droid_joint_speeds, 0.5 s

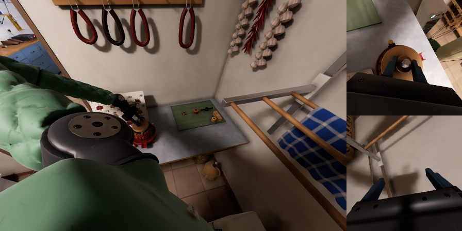R joints 58 143 -24 131 -66 68 -121, 332 -595 1639, 59 -32 -74, 67 71 23, 110. L joints 60 115 -105 121 -46 39 -99, 313 612 987, 25 -57 -78, -91 -41 1, 39. Torso joints 858. Base. Head 46 46. Camera 106 60 1619, 49 50 -72, 72 -70 0

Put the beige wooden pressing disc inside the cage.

[0.00, 0.00, 0.00, 0.00, 0.00, 0.00, 0.00, 0.00, 0.07, -0.16, -0.24, -0.13, 0.07, -0.14, -0.16, 0.74, -0.001, 0.000, 0.000, 0.000, 0.00, 0.00]
